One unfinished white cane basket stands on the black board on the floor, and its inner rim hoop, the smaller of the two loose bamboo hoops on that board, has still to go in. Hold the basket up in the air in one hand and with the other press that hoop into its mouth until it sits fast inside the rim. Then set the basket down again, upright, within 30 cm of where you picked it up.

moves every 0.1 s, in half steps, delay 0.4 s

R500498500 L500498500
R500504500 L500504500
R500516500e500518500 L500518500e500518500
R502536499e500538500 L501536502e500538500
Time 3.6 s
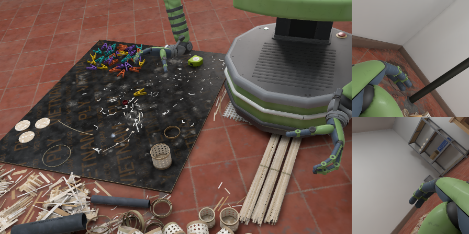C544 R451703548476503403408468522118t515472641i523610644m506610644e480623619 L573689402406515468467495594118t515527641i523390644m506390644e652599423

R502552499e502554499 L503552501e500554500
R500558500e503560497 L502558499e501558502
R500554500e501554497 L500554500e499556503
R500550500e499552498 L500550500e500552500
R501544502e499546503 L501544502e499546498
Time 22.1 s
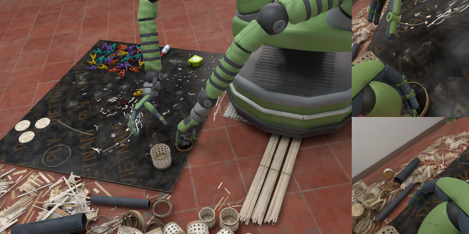C544 R447743490534550420408500460116t515475642i523606644m506606644e459635591 L489766490512599502598488518021t515477647i523441644m506441644e567634499

L502500499
L502504499
L502506499
L502508499
L500506500
L500506500
L500506500
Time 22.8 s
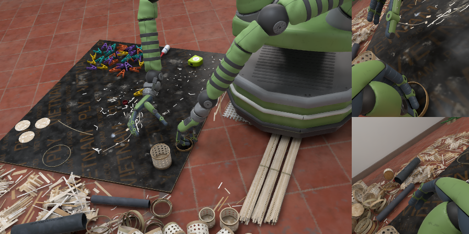C544 R447743490534550420408500460116t515475642i523606644m506606644e459635591 L489767490512599502598488517021t515477647i523441644m506441644e567635499

L503508501
L503498501
Li501497502
hold
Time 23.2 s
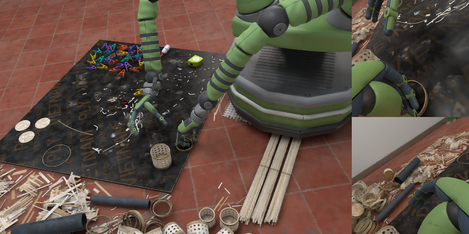C544 R447743490534550420408500460116t515475642i523606644m506606644e459635591 L489768489512599502598488517020t515477647i523442643m506441644e568636499

Li501497501
hold
hold
L503500501t500495500i500504501m500505500
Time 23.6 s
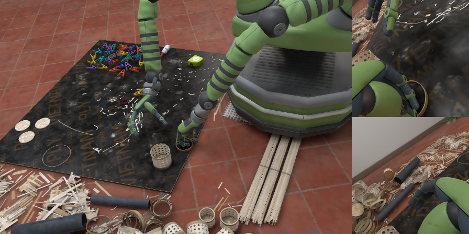C544 R447743490534550420408500460116t515475642i523606644m506606644e459636591 L489768490511599502598488517020t515477647i523442643m506441644e568636499

L504500499499500498500i500504500
Lt500495500i500505500m500505500
Lt500496500i500506500m500505500
Lt500496499m500505500
Lt500496499i500505500m500505500
Lt500496500i500505500m500505500
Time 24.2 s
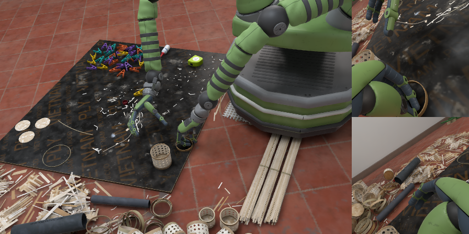C544 R447743490534550420408500460116t515475642i523606644m506606644e459636591 L489768489512599502598488518014t515473647i523444644m506444644e568636499

Lt500499500i500501499m500501499
Lt500495500i499502499m500501499
L501496502t500490500i499503498
L501480502t500489500i499505498m500503499
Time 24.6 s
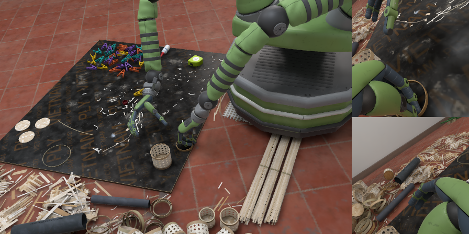C544 R447743490534550420408500460116t515475642i523606644m506606644e459636591 L490768489512599502598487518003t515468646i523450644m506450644e568636499

L500460500500502500500t501490499m500503498
L497432499m500504498
L500412500
L501394497500502500500
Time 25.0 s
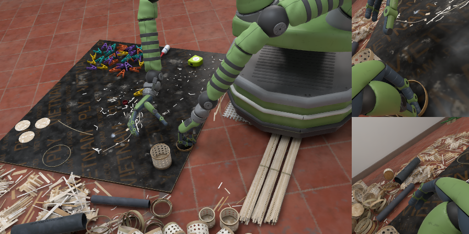C544 R447743490534550420408500460116t515475642i523606644m506606644e459636591 L490768489513599502598487518001t515467646i523452644m506450644e568636499

L504384494499504498500
L508382482501504497500
L515384468501504497500
L525392449501506497500
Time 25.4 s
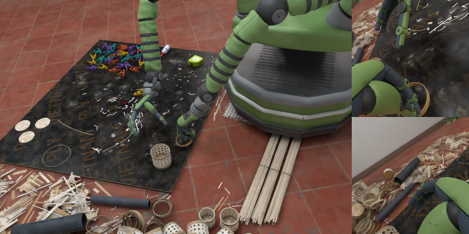C544 R447743490534550420408500460116t515475642i523606644m506606644e459636591 L490756489512599502598488517000t515466646i523452644m506450644e566625499

L530400441501506497500
L534408428500506496500
R501500497 L535410426501506497500
R508512482 L536410423501508497500
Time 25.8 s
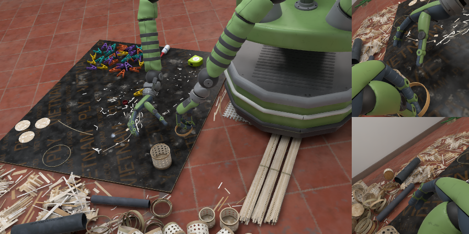C544 R447743489534550420408500460116t515475642i523606644m506606644e459636591 L492736485513599502598487514000t515466646i523452644m506450644e566604495

R515526462 L539410424501508497500
R523538445 L537410425501506497500
R527544438 L537410425501506497500
R529546432 L537412425501506497500
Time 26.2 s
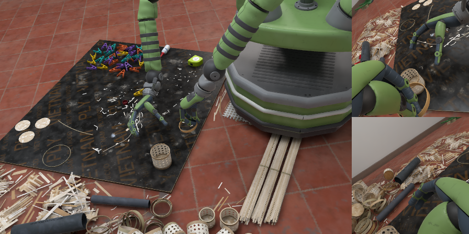C544 R447743489534550420408500460116t515475642i523606644m506606644e459636591 L498720473515599501598485510000t515466646i523452644m506450644e574589482

R527546433 L535414426499506498500
R525544438 L534420433499506498500
R523540445 L530428441499506498500
R520532453 L526442451501506497500
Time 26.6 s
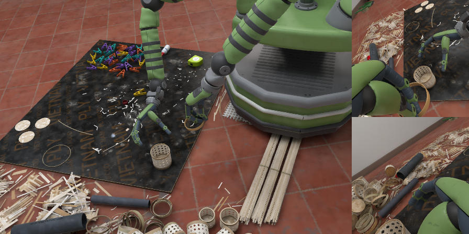C544 R451750480535550420408500460116t515475642i523606644m506606644e460643585 L504704460516599501599484506000t515466646i523452644m506450644e585578468

R516524464 L519454462
R509514479 L512470476
Lt502492500m499505497
hold
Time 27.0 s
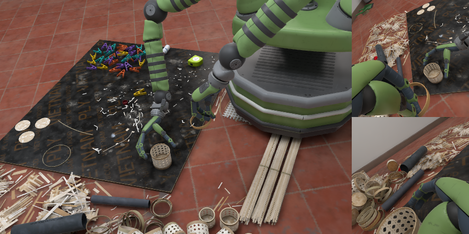C544 R456758469535550420408500460116t515475642i523606644m506606644e462653576 L510690448517599500599483502000t515466646i523452644m506450644e597571458

hold
hold
hold
hold
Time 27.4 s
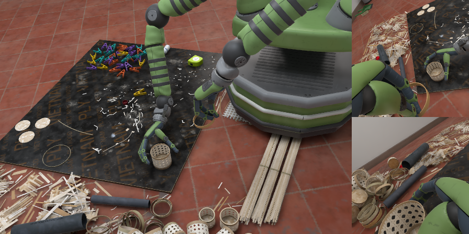C544 R458761465534550420408500460116t515475642i523606644m506606644e463657572 L512685444518598500598482501000t516466646i523452644m506451644e602569454

R500498500
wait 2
Rt500506501i500495500m500495500
hold
Rt500506500i500495500m500495500
Rt500504500i500495500m500495500
Rt500503502i500495500m500495500
Rt500503501i500495500m500495500
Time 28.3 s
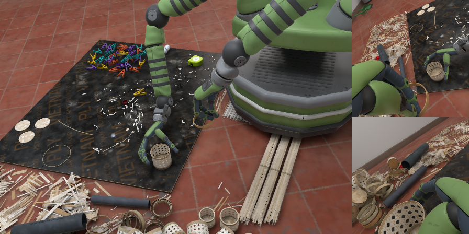C544 R457761465534550420408500460113t515477643i523605644m506605644e463657572 L512686444518598500598482501000t516466646i523452644m506451643e602569454

Rt500503501i500495500m500495500
Ri500495500m500495500
Rt500500501i500495500m500495500 Lt500491499m500504498
Rt500504499i500495500m500495500
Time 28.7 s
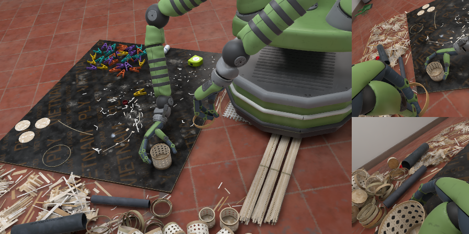C544 R457761465534550420408500460099t515484644i523597644m506598644e463657572 L512686444518598500598482501000t516466646i523452644m506451643e602569454

Rt500505498i500495500m500495500
Rt500504499i500495500m501500500
Rt500518507i499489500m500493499
Rt501534509i498478498m500486498
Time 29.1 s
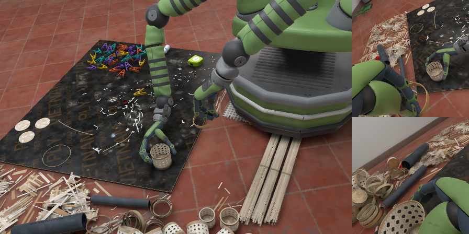C544 R457761465534550420408500460090t515486645i523591644m506591644e463657572 L512686444518598500598482501000t516466646i523452644m506451643e602569454

Rt501546505i498469495m500481496
Ri498469494m500481496
Rt501537502
hold
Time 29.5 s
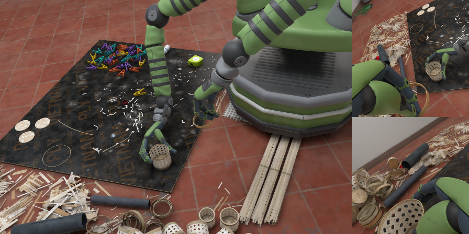C544 R457761465534550420408500460091t515486644i523591644m506592644e463657572 L512686444518598500598482501000t515466646i523452644m506451644e602569454

Rt503541504i497469494m499481496
hold
hold
hold
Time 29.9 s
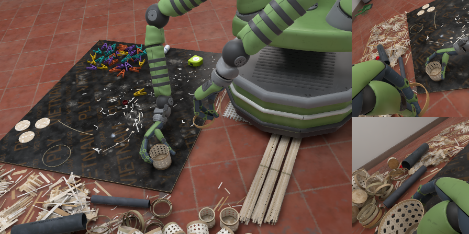C544 R457761465534550420408500460086t514490646i524590644m506592644e463657572 L512686444518598500598482501000t515466646i523452644m506451644e602569454

hold
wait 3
R501490502500502500500
R501474502
R502448499500504500500t504540504
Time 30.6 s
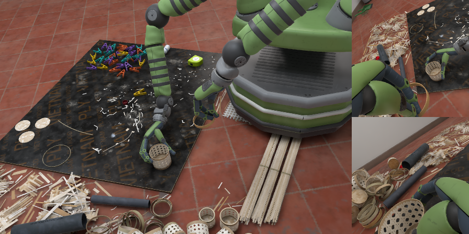C544 R457761465534550420408500460086t514490646i523591644m506592644e463657572 L512686444518598500598482501000t515466646i523452644m506451644e602569454

R502424499500506500500e481450529
R504406499500510500500
R507396497500512500500
R521394487500514500500
R540398476498520501500
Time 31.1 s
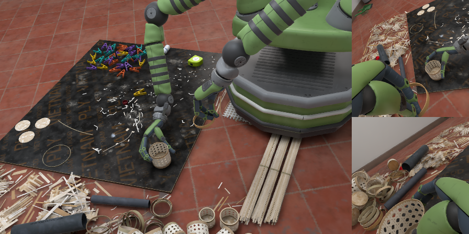C544 R457757465533550420408500462086t515490646i523591644m505592644e462654574 L512686444518598500598482501000t515466646i523452644m506451644e602569454

R559410464498524501500
R573424456500528500500t501540504
R582434452500530500500
R587440448500532500500 Lt502491500m500503499
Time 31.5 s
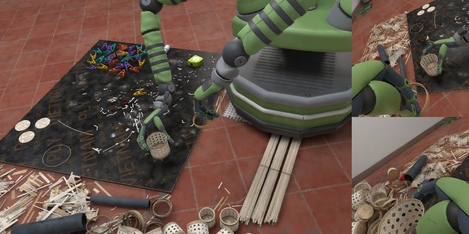C544 R458740465527550418405500469087t516490646i523591644m505592644e458641578 L512686444518598500598482501000t515466646i523452644m506451644e602569454

R589444447500532500500 L494502500
R587446448500532500500 L481510501
R580450451500530500500 L466516501
R571456457500526500500e527558427 L455522501
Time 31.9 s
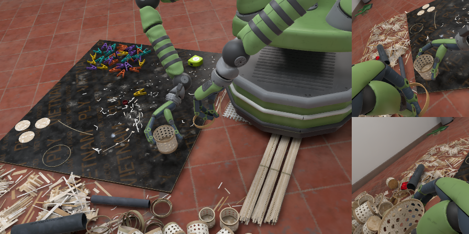C544 R469726457513550414401500484087t516490646i523591644m505592644e456637572 L512686444518598500598482501000t515466646i523452644m506451644e602569454

R559462464500522500500e527552438 L453522501
R546470471500516500500 L460520501
R532478479500512500500 L472512500
R517488489t500540504
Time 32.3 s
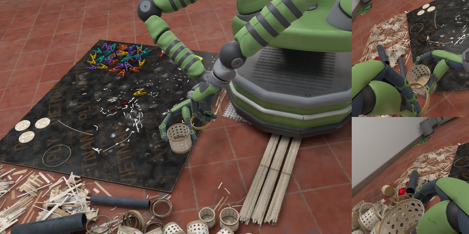C544 R484716448496550413400500504087t515490645i523591644m505592644e458645558 L509687444518598500598482501000t516466646i523452644m506450644e600572454

L496500500
hold
hold
hold
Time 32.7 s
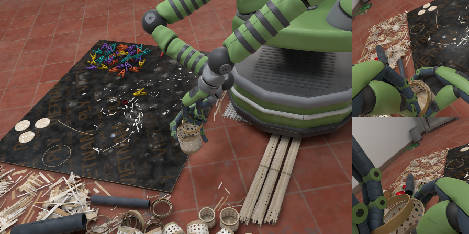C544 R492711442487550415401500515087t515490645i523591644m505592644e463652548 L501691444518598501598482501000t516466646i523452644m506450644e595579456

L499506498497500503500
L497512497497500508500
L497518497497502510500
L496518495497502510500
L497520497
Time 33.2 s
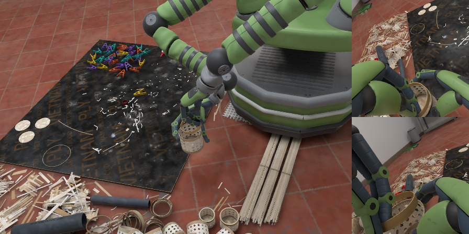C544 R493710442486550415401500517087t514490645i523591644m505592644e463653547 L501691444518598500598482501000t516466646i523452644m506450644e594580456

Rt503540504m501480496 L499522498
L500518500499500503500
L500512500
L500506500
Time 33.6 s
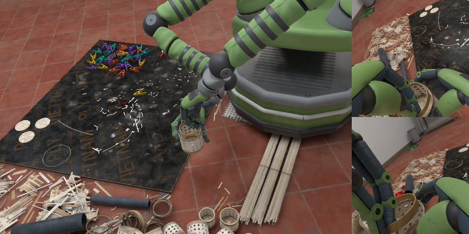C544 R493710442486550415401500517087t514490645i523591644m505592644e463653547 L500694443513599499599487501000t516466646i523452644m506450644e594581455

L500504500
hold
hold
hold
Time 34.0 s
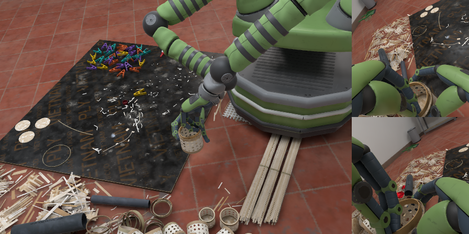C544 R493710442486550415401500517088t514489645i523591644m506593644e463653547 L499698443511599498599489501000t516466646i523452644m506450644e594583455

Lt500496500i499503499m500502499
Lt500499500i500500501m500501500
Rt504541505 Lt500501500i500499500m500499500
Lt500501500i500498499m500498500
Lt500502500i500498499m500497499
Lt500503501i500497500m500497500
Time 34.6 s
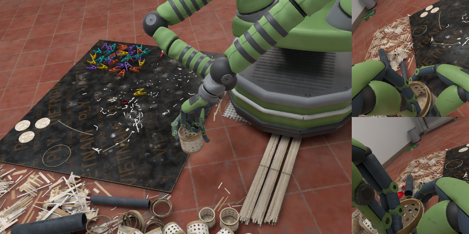C544 R493710442486550415401500517088t514490645i523592644m506593644e463653547 L499698443511599498599489501000t516466646i523451644m506450644e593583455

Lt500510501i500491501m500492500
Lt500517500i500487500m500488500
Lt500519499i500484500m500485500
Lt500517499i500483500m500484500
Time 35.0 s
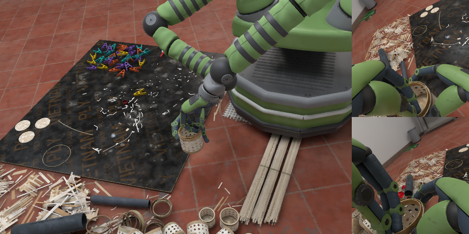C544 R493710442486550415401500517086t516491646i523592644m506593644e463653547 L499698443511599498599489501005t515468646i523449643m506448644e593583455

Lt500513499i500486500m500486500
Lt500507499
hold
Rt501538504i498467494
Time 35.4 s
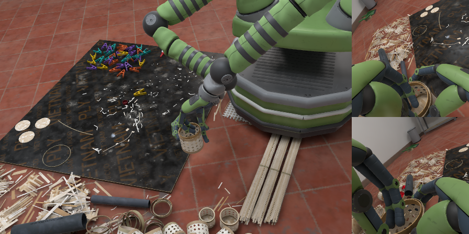C544 R493710442486550415401500517086t516492646i523592644m506593644e463653547 L499698443511599498599489501035t515485647i523436644m506435644e593583455

L498498501
L496496500
L492494501
L490490502
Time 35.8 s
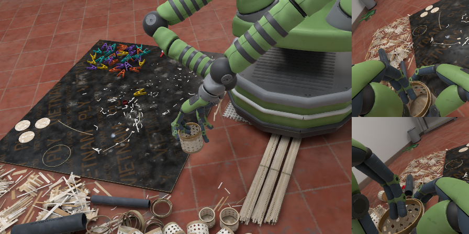C544 R493710442486550415401500517086t516492646i523592644m506593644e463653547 L499698443511599498599489501061t515497646i523422644m506421644e593583455

L490490502
L490488502501500502500
L490490502
L490490502
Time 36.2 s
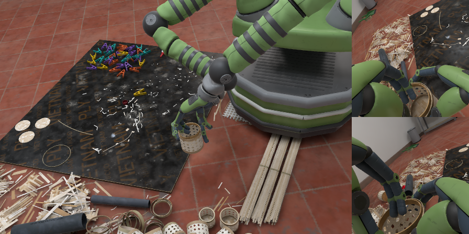C544 R493710442486550415401500517085t516492646i524592644m506593644e463653547 L498698442511599498599489501061t515497645i523422644m506421644e593584455

L490492502
L490494502
L490496502501500502500
L492496501
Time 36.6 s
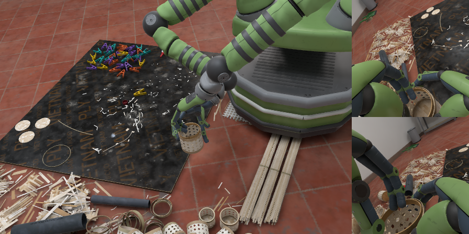C544 R493710442486550415401500517085t516492646i524592644m506593644e463653547 L496696443511599498599489501061t515497645i523422644m506421644e593584455

L491498499
L491498499
L490500502499500503500
L490502502
